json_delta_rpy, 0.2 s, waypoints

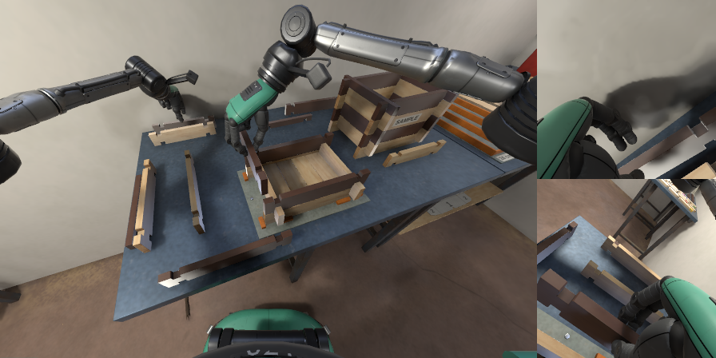R 465 43 155, 0 2 -100, -36 93 2, 9, tips 15 35 124, 23 59 125, 6 58 125, -9 40 61, -20 38 54. L 747 317 72, 13 4 -99, -95 -28 -13, 28, tips 15 -25 124, 24 -68 125, 7 -68 125, -10 -41 66, -21 -39 59. Base. Head 0 41. Camera 147 -1 421, 65 0 -76, 0 -100 0

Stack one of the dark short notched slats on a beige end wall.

{"right": {"position": {"x": -23.9, "y": -34.0, "z": -10.0}, "rotation": {"roll": 0.3, "pitch": 0.7, "yaw": 0.6}, "grip": 0.00, "thumb": {"thumb_x": 2.7, "thumb_y": 21.2, "thumb_z": -8.7}, "index": {"index_x": -1.5, "index_y": -9.8, "index_z": -3.8}, "middle": {"middle_x": -0.9, "middle_y": -11.6, "middle_z": -5.3}, "ring": {"ring_x": -0.2, "ring_y": 0.2, "ring_z": 0.0}, "little": {"little_x": 0.5, "little_y": -0.1, "little_z": -0.2}}, "left": {"position": {"x": -0.4, "y": 0.8, "z": -1.2}, "rotation": {"roll": 0.0, "pitch": 0.2, "yaw": 0.1}, "thumb": {"thumb_x": 0.2, "thumb_y": 0.5, "thumb_z": 0.0}, "ring": {"ring_x": -0.1, "ring_y": 0.0, "ring_z": -0.4}, "little": {"little_x": 0.4, "little_y": 0.0, "little_z": 0.0}}, "base": {"forward": 0.3, "left": -0.5, "turn_left": 0.1}, "head": {"pan": -0.1, "tilt": -0.1}}
